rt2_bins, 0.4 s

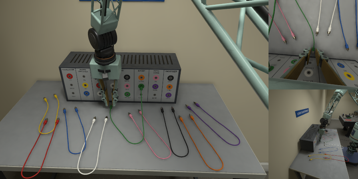R 757 393 46, 12 -1 -99, 6 100 0, 22. Base. Camera -8 254 619, 84 2 -55, 3 -100 0

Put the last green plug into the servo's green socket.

0 128 128 117 128 128 130 223 128 128 128
